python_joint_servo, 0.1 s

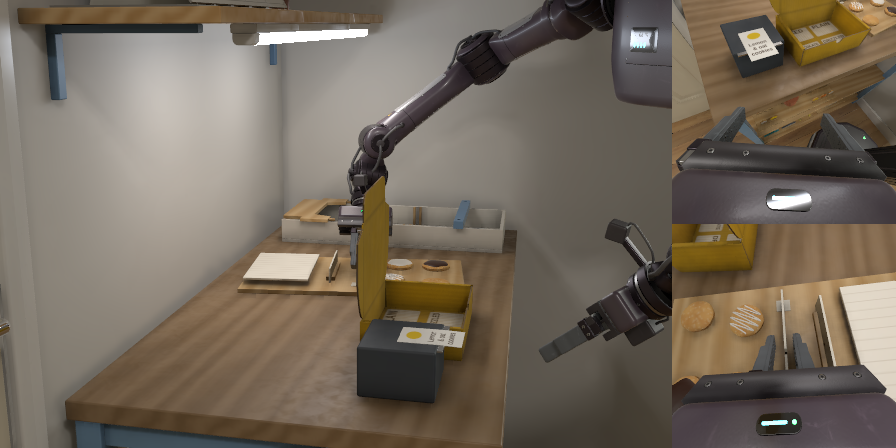R joints 27 66 -61 58 -40 38 -161, 449 -447 35, 34 58 -74, 86 -51 0, 25. L joints 12 65 -46 98 -32 12 -147, 445 205 99, 32 -68 -65, -91 -41 -2, 110. Torso joints 905. Base. Camera 1147 1045 509, -38 -89 -23, -92 40 0
right.servo_j([0.474, 1.154, -1.059, 1.010, -0.696, 0.657, -2.803])
right.gripper.move(0.025)
left.servo_j([0.218, 1.138, -0.799, 1.715, -0.561, 0.210, -2.568])
left.gripper.move(0.110)
torso.move(0.905)
base.move(0.000, 0.000, 0.000)

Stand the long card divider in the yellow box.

right.servo_j([0.478, 1.150, -1.062, 1.004, -0.698, 0.658, -2.805])
right.gripper.move(0.000)
